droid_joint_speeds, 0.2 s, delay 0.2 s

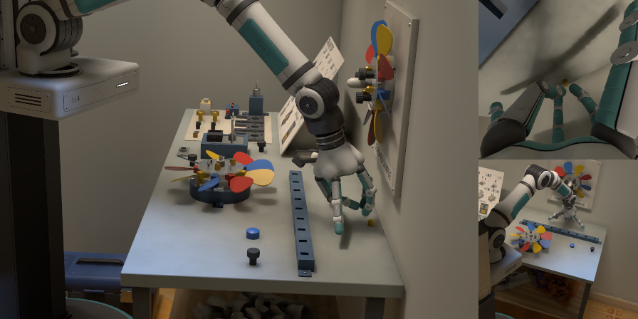R joints -3 57 77 16 28 -34, 778 74 35, 32 15 -94, 85 38 35, 28, tips 0 9 134, 113 -37 129, 17 23 146, -17 23 147, -113 -37 129. Torso joints 633. Camera 1183 -1358 614, -40 86 -31, 90 43 3

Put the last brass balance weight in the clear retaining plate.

[-0.02, 0.20, -0.23, -0.04, 0.03, 0.06, 0.83, 0.000, 0.000, 0.000, 0.000, 0.000, 0.000, 0.000, 0.000, 0.000, 0.000, 0.000, 0.000, 0.000, 0.000, 0.000, 0.000]
